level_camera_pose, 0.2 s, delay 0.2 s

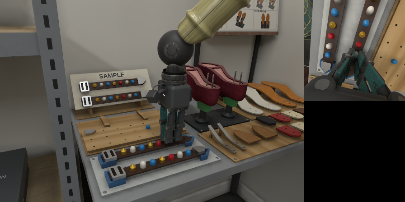R 59 291 528, 0 100 0, -42 1 91, 12. Camera 325, 1 35 94, 100 -2 0
R515573382500600500458501591012

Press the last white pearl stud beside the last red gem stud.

R515574382500600500458500591000
